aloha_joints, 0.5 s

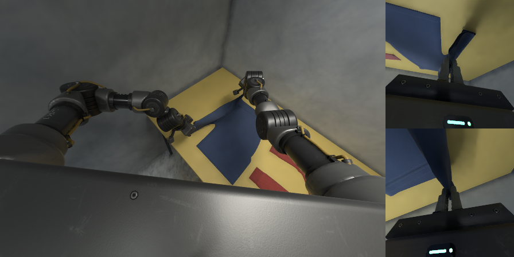R joints 52 -2 -10 31 12 -58 44, 778 -258 908, 43 -16 -89, 68 71 21, 9. L joints 63 26 -93 113 -52 -46 112, 469 50 946, 38 -37 -85, 69 72 0, 6. Torso joints 885. Base. Camera 116 7 1563, 49 5 -87, 11 -99 0
[1.105, 0.459, -1.627, 1.980, -0.905, -0.800, 1.959, 0.05, 0.903, -0.034, -0.172, 0.546, 0.210, -1.009, 0.764, 0.08, 0.885, 0.000, 0.000, 0.000]

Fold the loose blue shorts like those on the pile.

[1.090, 0.378, -1.639, 2.006, -0.978, -0.876, 2.075, 0.06, 0.799, -0.009, -0.115, 0.745, 0.195, -1.055, 0.733, 0.05, 0.885, 0.000, 0.000, 0.000]
